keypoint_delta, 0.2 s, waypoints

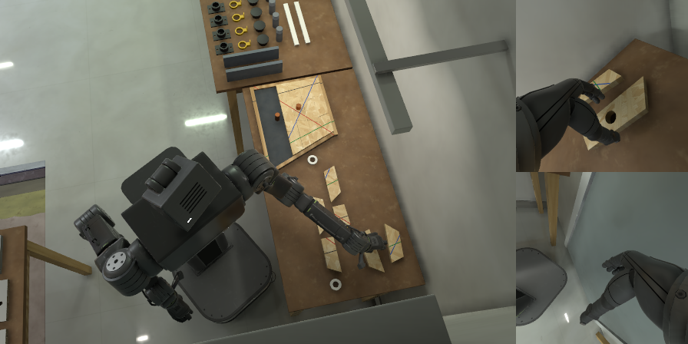R -314 1553 129, -21 95 24, 62 32 -72, 81, tips 13 -10 103, 18 89 104, 3 90 105, -11 90 102, -24 88 86. L 392 1606 328, 1 100 0, -97 1 -24, 63, tips 12 -1 104, 20 -77 106, 5 -77 105, -9 -34 55, -18 -33 50. Base. Camera 1645, -2 93 38, 100 3 0

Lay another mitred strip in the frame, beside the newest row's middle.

R500500500i500500500m500500500r500500500 L501510500504500502494501499t500496500i500503500m500504500r500500500l500500500 B500500500
